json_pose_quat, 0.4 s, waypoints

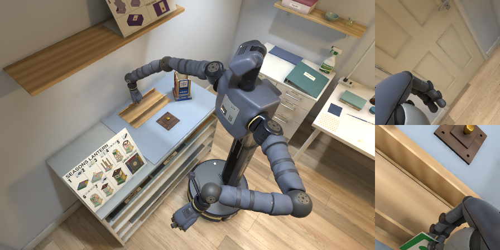R 432 -663 89, 18 -43 -88, -34 82 -47, 0, tips 15 40 123, 24 51 125, 6 51 125, -9 40 60, -21 39 55. L 560 349 404, 0 0 -100, -100 -5 0, 25, tips 15 -27 125, 24 -66 126, 6 -67 125, -10 -40 66, -22 -39 60. Base. Camera 708 590 1415, -31 -52 -79, -89 46 4
{"right": {"position": [0.432, -0.663, 0.089], "rotation": [0.050, -0.192, 0.951, -0.236], "gripper": 0.000, "thumb": [0.015, 0.040, 0.123], "index": [0.024, 0.051, 0.125], "middle": [0.006, 0.051, 0.125], "ring": [-0.009, 0.040, 0.060], "little": [-0.021, 0.039, 0.055]}, "left": {"position": [0.560, 0.349, 0.404], "rotation": [0.000, -0.725, 0.689, -0.001], "gripper": 0.025, "thumb": [0.015, -0.027, 0.125], "index": [0.024, -0.066, 0.126], "middle": [0.006, -0.067, 0.125], "ring": [-0.010, -0.040, 0.066], "little": [-0.022, -0.039, 0.060]}, "base": [0.000, 0.000, 0.000]}

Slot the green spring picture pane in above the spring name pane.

{"right": {"position": [0.429, -0.657, 0.136], "thumb": [0.021, 0.078, 0.101], "index": [0.018, 0.031, 0.115], "middle": [0.004, 0.033, 0.113], "ring": [-0.009, 0.041, 0.058], "little": [-0.021, 0.040, 0.052]}, "left": {"index": [0.024, -0.067, 0.126], "little": [-0.021, -0.039, 0.060]}}
